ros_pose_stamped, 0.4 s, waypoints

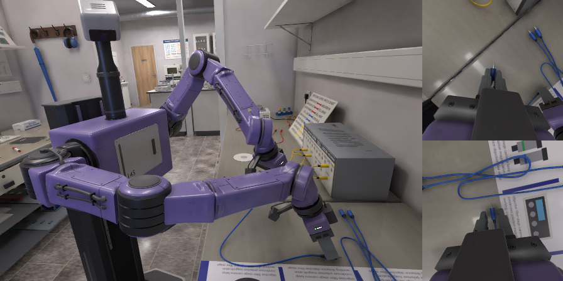R 684 -7 32, 41 11 -91, 26 -96 0, 26. L 539 146 114, 24 35 -90, 82 -57 0, 11. Base. Camera 626 -546 486, -40 86 -31, 92 40 -6
right_pose: {position: {x: 0.6841, y: -0.0069, z: 0.0321}, orientation: {x: -0.968, y: -0.130, z: -0.214, w: 0.030}}
right_gripper: {position: 0.0261}
left_pose: {position: {x: 0.5391, y: 0.1465, z: 0.1137}, orientation: {x: -0.863, y: -0.455, z: -0.194, w: 0.102}}
left_gripper: {position: 0.0115}
base: {forward: 0.0000, left: 0.0000, turn_left: 0.000}

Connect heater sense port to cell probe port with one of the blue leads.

right_pose: {position: {x: 0.6836, y: -0.0067, z: 0.0172}, orientation: {x: -0.968, y: -0.130, z: -0.214, w: 0.029}}
left_pose: {position: {x: 0.5390, y: 0.1466, z: 0.1136}, orientation: {x: -0.863, y: -0.455, z: -0.194, w: 0.102}}
left_gripper: {position: 0.0005}
base: {forward: -0.0001, left: 0.0000, turn_left: 0.000}
